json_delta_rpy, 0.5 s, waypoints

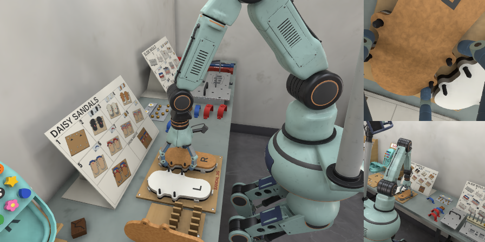R 361 137 31, 1 0 -100, -2 100 0, 109, tips 0 -77 147, 47 30 146, -46 30 147. Base. Camera 201 724 587, 21 -81 -54, -97 -24 -1

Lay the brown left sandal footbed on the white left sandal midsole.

{"arm": {"position": {"x": -1.9, "y": 22.3, "z": 33.0}, "rotation": {"roll": 1.5, "pitch": -0.5, "yaw": 0.0}, "grip": 0.82, "thumb": {"thumb_x": 0.0, "thumb_y": -10.9, "thumb_z": -1.8}, "index": {"index_x": 1.0, "index_y": -1.0, "index_z": 0.0}, "middle": {"middle_x": -2.1, "middle_y": -1.1, "middle_z": 0.0}}, "base": {"forward": 0.1, "left": 0.0, "turn_left": 0.0}}
